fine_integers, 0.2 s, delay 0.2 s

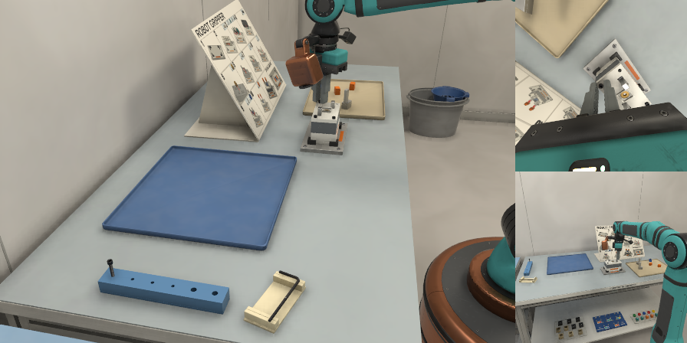R 611 133 89, 1 0 -100, -97 25 -1, 12. Camera 254 1189 495, 39 -78 -48, -90 -44 -2
61123,13314,8934,-19163,24845,-83,1168

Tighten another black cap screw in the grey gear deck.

61135,13307,8959,-28719,12832,-6,1168
